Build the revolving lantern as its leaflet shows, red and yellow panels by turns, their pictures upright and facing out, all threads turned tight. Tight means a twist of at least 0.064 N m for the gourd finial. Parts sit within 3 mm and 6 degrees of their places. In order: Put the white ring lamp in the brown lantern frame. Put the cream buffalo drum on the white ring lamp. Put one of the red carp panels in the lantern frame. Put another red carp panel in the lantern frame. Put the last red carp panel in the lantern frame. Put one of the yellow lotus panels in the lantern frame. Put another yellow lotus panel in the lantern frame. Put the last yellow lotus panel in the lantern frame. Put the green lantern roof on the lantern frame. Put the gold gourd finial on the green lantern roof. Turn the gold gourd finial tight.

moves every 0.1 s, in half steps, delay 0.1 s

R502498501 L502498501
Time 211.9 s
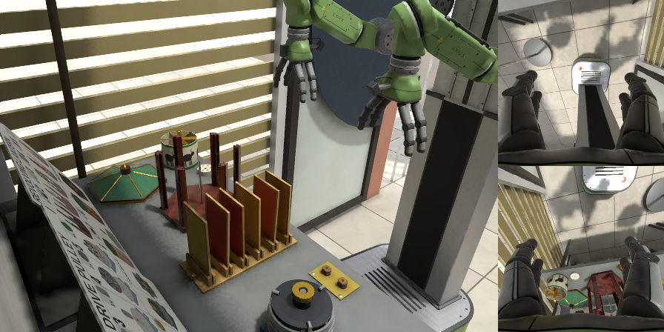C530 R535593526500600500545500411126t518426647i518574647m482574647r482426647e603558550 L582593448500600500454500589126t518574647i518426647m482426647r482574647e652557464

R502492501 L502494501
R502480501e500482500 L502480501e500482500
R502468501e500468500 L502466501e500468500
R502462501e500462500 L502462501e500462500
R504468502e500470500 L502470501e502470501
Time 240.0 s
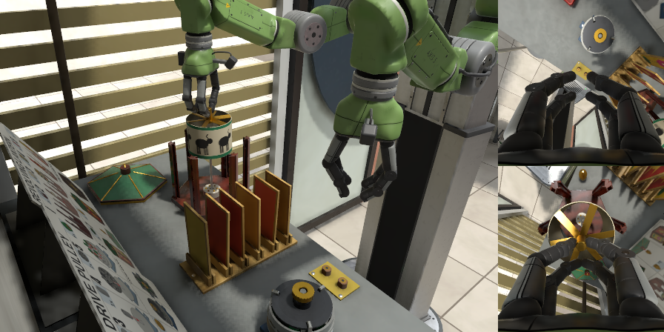C530 R473591471500600501467501406010t518488646i518514646m482507644r482494644e537552509 L543581376500600500405500530015t518516647i518485646m482485647r482515647e597546424

R501582503
R502568501
R502550501
R504536502
R504524502
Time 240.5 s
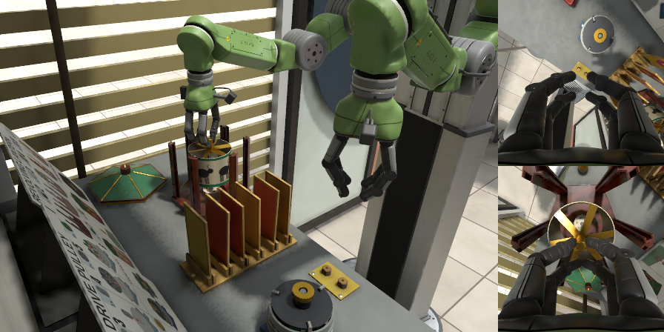C530 R473610471500600501467501406010t518488646i518514646m482507644r482494644e538561510 L543581376500600500405500530015t518516647i518485646m482485647r482515647e597546424

R501516503
R501512503
hold
R502500501
hold
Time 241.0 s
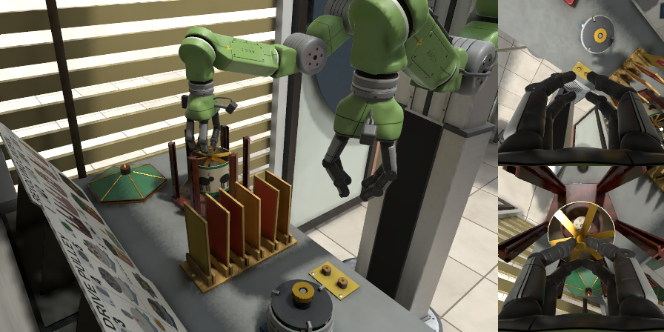C530 R473614471500600501467501406010t518488646i518514646m482507644r482494644e539562510 L543581376500600500405500530015t518516647i518485646m482485647r482515647e597546424

hold
Rt500505498i500493498m500497499r500503499
R501500503502502501500t500499500i500499500m500499500r500501500
Ri500501500m500501500r500499500
R502498501500500500500t500498500i500501500m500502500r500498500
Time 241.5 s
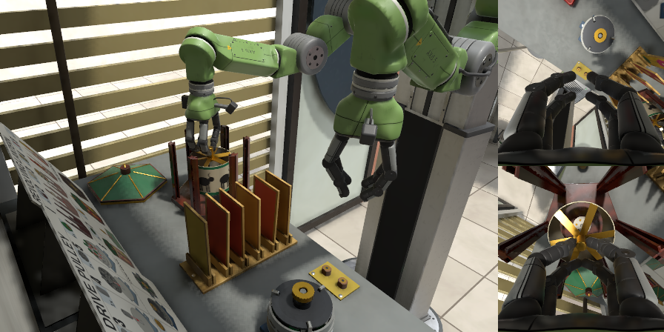C530 R473614471500600502466501406012t518486647i518515647m482507644r482494644e539562510 L543581376500600500405500530015t518516647i518485646m482485647r482515647e597546424

R502488501t500498500i500502500m500502500r500498500
R501476503t500497500i500503500m500503500r500497500
R501460503m500505500r500495500e496478498
R504448502t500498500i500501500m500506501r500493501
R506446496m500506502r500493502
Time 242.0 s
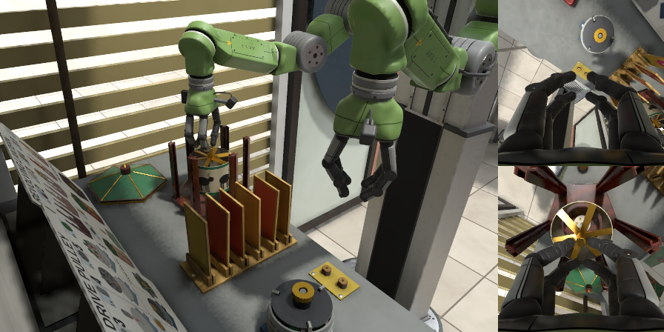C530 R473606471499600501467501406019t518483647i518518647m482513644r482488645e538558510 L543581376500600500405500530015t518516647i518485646m482485647r482515647e597545424

R512452490500504500500t500499500m500505502r500494502
R523464471500510500500
R540480450500516500500
R557492430498524499500
R570498416497530501500m500501500r500499500
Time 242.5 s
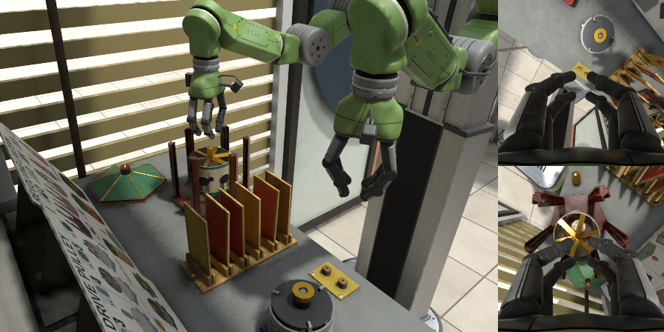C530 R481598461499600501455500410020t518482647i518518647m482517646r482482646e541556506 L543581376500600500405500530015t518516647i518485646m482485647r482515647e597546424

R576502408497534501500
R578506405496536500500
R576506408496536500500
R574508412495534502500
R564506424496528503500
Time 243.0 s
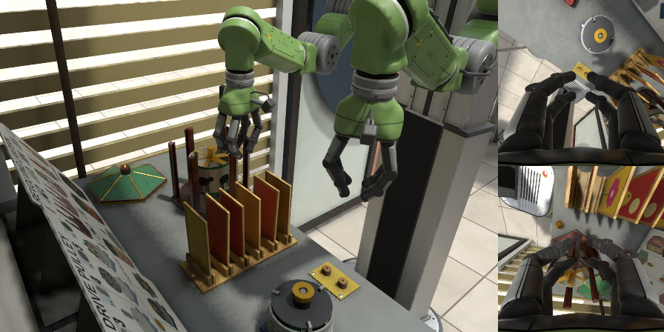C530 R500600438498600499431498427020t518482647i518518647m482518646r482482646e547560496 L543581376500600500405500530015t518516647i518485646m482485647r482515647e597546424

R550504440497522501500
R536502458496514498500
R524502474496508498500
R513500486497504501500
R508500493
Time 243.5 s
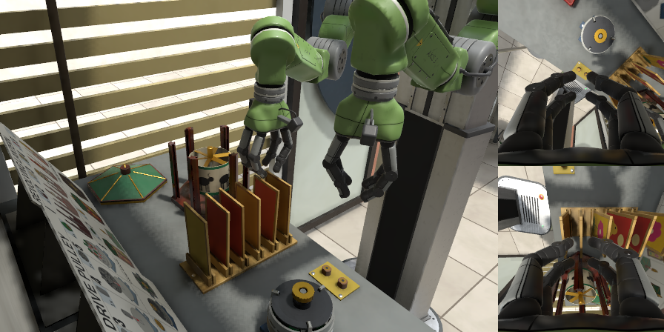C530 R511601425497600498421497439020t518482647i518518647m482518646r482482646e549560491 L543581376500600500405500530015t518516647i518485646m482485647r482515647e597546424

R505498498
R504498502500502500500
hold
hold
R499512502499500497500t500503500i500497500m500498500r500502500
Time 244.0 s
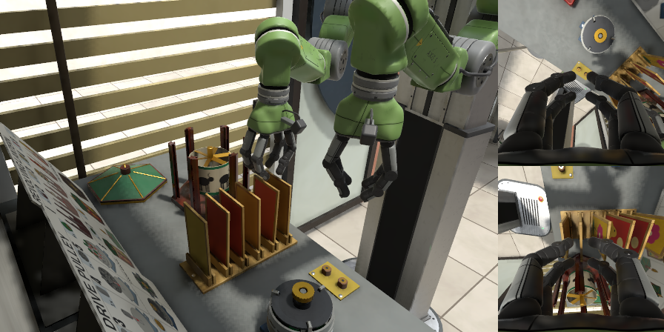C530 R511601424497600498420496440020t518482647i518518647m482518646r482482646e549560490 L543581376500600500405500530015t518516647i518485646m482485647r482515647e597546424

R499524502t500503499i500495498m500496499r500504499
R498534504t500507497i500489496m500490497r500510497
R498536504t500501500i500498500m500499500r500501500
R501528503t500503499i500496499m500497499r500504499
R501518503t500497502i500505502m500504502r500497502
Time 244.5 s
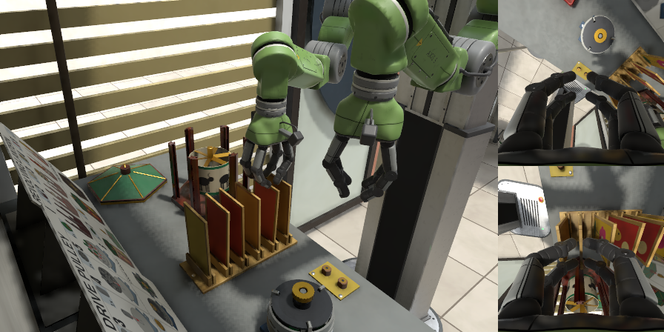C530 R511610424498600498420498440009t518487646i518511645m482513645r482487645e549563491 L543581376500600500405500530015t518516647i518485646m482485647r482515647e597546424

Rr500497501
hold
hold
Rt500506500i500496500m500495500r500504500
hold
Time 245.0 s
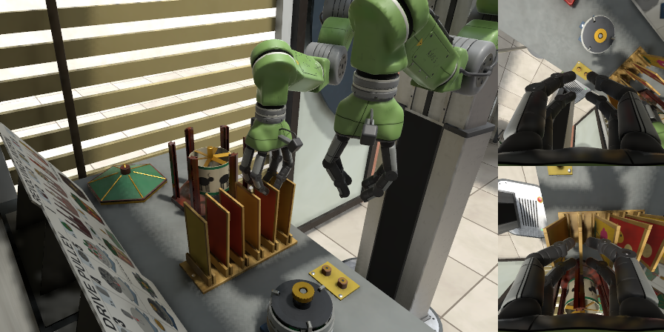C530 R511611424498600498420497440013t518486647i518515647m482515647r482485646e549564491 L543581376500600500405500530015t518516647i518485646m482485647r482515647e597546424

Rt500506500i500495500m500495500r500504500
Rt500506500i500495500m500495500r500504500
Rt500506500i500495500m500495500r500504500
Rt500501499i500499500m500499500r500504500
R503488504i500500499r500505500
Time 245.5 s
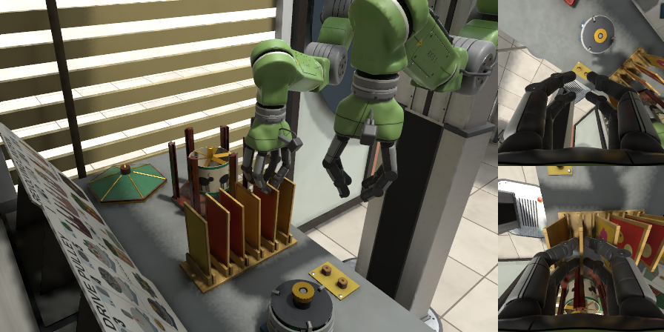C530 R511610424498600498420497440002t518492648i518510647m482510648r482491647e549563491 L543581376500600500405500530015t518516647i518485646m482485647r482515647e597546424

R503474504t500507497i500493497m500493497r500505498
R501456503t500516494i500481491m500480491r500516492
R501440503t500522489i500470483m500469482r500526484
R501420503t500524486i500467480m500467479r500529481
R500402504m500468480
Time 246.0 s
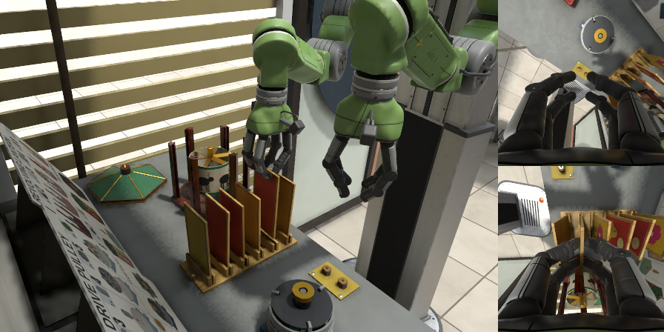C530 R511597424498600498420497440000t518495647i518509646m482508646r482493646e548559490 L543581376500600500405500530015t518516647i518485646m482485647r482515647e597546424

R492386512t500522487i500467480
R480378522501500498500
R464384538
R448400557503496499500
R441426567503474499500
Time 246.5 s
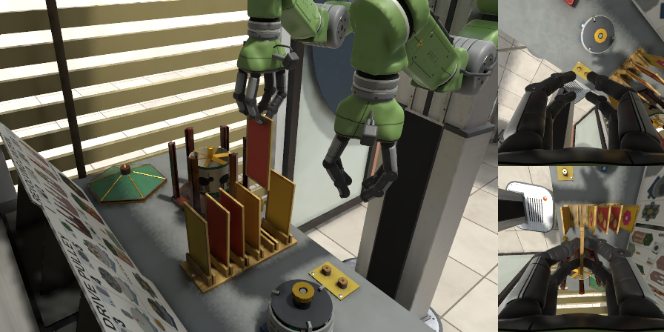C530 R504568431498600498421497439000t518495647i518509646m482508646r482493646e545535492 L544581376500600501405500530015t518516647i518485646m482485647r482515647e597546424

R438450568502450501500
R440470564502434501500
R445482558501428498500
R449490553503426499500
R450494551502426501500e479486516
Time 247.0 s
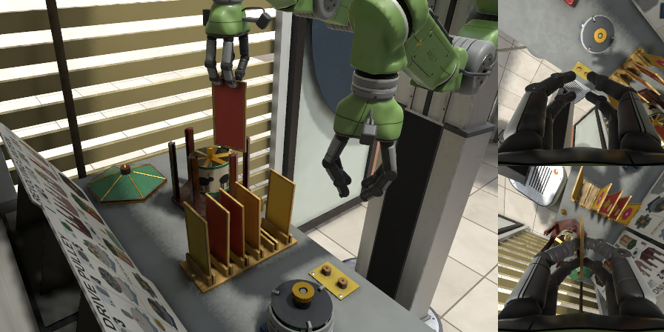C530 R488560447500600498468498405000t518495647i518509646m482508646r482493646e539524499 L543581376500600500405500530015t518516647i518485646m482485647r482515647e597546424

R453498550502426501500e478496514
R456500550502426501500e478498514
R456500550499426502500e478494514 L501498503e498502499
R456500550499426502500e476496513
R454500549501424503500e474496512 Le496502498
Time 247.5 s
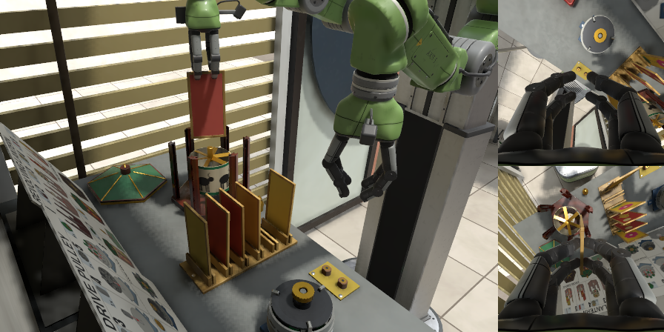C530 R475560460501600498536498407000t518495647i518509646m482508646r482493646e534523503 L543581376500600500405500530015t518516647i518485646m482485647r482515647e597546424

R454502549502426501500e472498511
R453506550502428501500e471502513
R453508550501430503500
R457508548501438503500
R465510541501450503500
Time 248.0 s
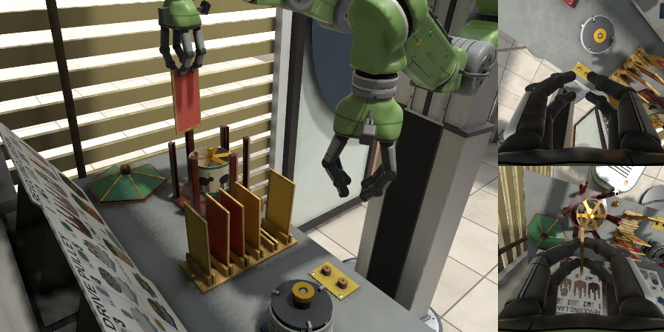C530 R461562472501600500585499448000t518495647i518509646m482508646r482493646e527522507 L543581376500600500405500530015t518516647i518485646m482485647r482515647e597546424

R476512531499464502500e483508507
R486510520499478502500e487514505
R493508510499488502500
R498506504501492503500
hold
